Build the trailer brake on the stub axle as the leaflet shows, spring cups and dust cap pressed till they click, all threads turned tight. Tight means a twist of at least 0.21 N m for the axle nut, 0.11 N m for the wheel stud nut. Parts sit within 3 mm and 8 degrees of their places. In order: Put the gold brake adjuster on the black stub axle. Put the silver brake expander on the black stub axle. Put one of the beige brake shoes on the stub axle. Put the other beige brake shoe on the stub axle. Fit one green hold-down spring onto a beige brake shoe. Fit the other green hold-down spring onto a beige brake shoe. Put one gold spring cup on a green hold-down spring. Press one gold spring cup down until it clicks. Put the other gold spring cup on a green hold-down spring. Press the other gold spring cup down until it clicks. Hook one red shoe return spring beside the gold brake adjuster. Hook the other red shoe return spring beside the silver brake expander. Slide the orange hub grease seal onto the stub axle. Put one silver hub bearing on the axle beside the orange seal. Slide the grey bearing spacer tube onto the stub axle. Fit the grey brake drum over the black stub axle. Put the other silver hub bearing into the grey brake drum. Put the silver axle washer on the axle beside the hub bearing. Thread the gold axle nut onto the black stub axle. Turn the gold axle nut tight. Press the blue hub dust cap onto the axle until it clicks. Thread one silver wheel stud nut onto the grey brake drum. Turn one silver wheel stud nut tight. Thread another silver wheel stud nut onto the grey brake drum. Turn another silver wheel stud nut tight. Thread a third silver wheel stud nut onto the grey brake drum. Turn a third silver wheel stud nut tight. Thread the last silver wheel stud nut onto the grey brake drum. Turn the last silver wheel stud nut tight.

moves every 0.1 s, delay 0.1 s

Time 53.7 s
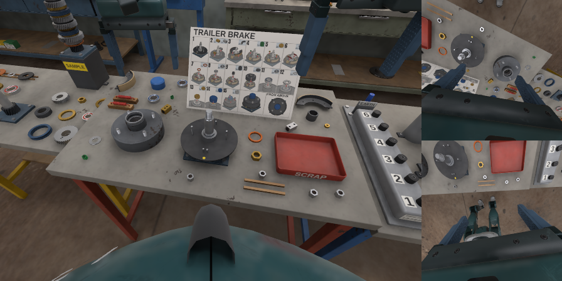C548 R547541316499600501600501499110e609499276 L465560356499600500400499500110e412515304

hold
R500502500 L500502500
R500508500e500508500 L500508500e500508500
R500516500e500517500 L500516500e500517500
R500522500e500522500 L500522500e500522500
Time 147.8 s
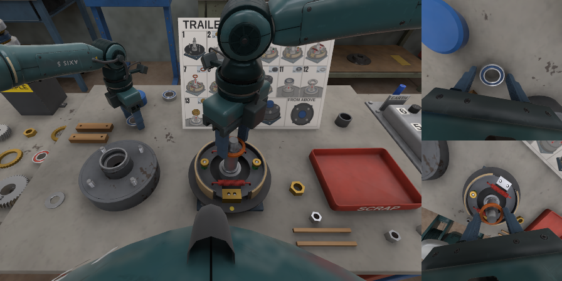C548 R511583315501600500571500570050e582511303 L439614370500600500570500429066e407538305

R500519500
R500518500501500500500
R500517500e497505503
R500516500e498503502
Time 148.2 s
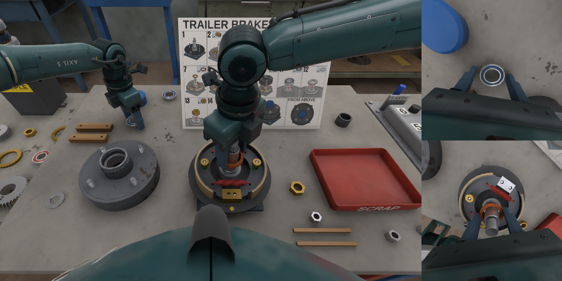C548 R511590315501600501571499570050e582515304 L439614370500600500570500429066e407538305

R500514500
R500511500
R500508500
R500504500
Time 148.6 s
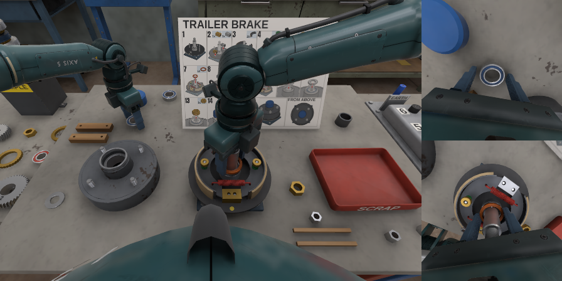C548 R511596315501600500571499570050e581516305 L439614370500600500570500429066e407538305

hold
R500500500
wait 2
R500500500500500500510 L500500500500500500480
R500500500500500500508
hold
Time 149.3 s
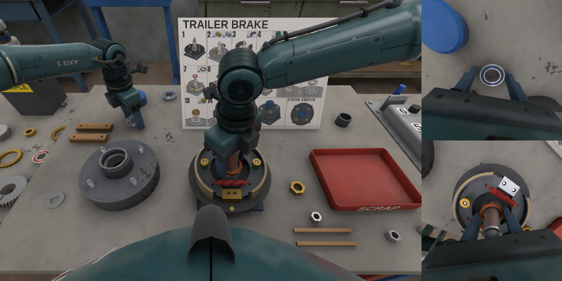C548 R511596315501600501571499570053e581517306 L439614370500600500570500429061e407538305

hold
hold
hold
R501497500 L500498500
R501492500 L501494499
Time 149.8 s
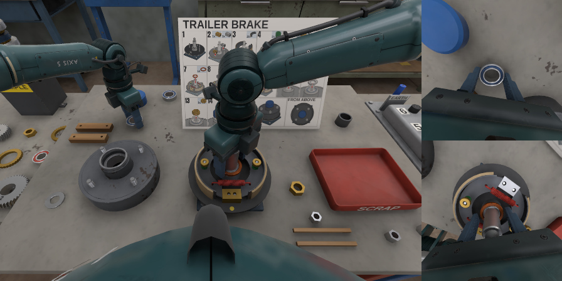C548 R511596315501600501571499570058e581517306 L439614370500600500570500429051e407538305

R507487497 L506487496500501500500e499490499
R517483493 L513482490500503500500e499484499
R531485489 L523477483500507501500e497482496
R545491485 L532473476500511501500
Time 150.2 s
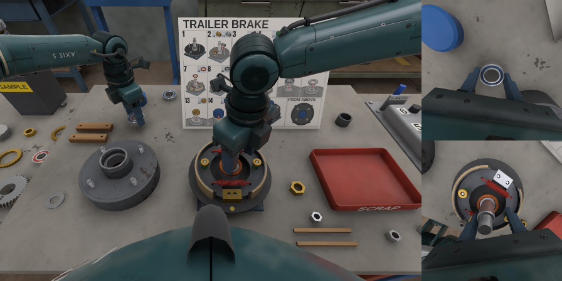C548 R517590313500600501571499570058e585514303 L443608367500600500568500426051e406533305

R554499483 L538471471500515500500
R558504486e552508463 L541471469500518500500
R559507496e549510459 L543471468499520500500
R559508510 L544471467499521500500
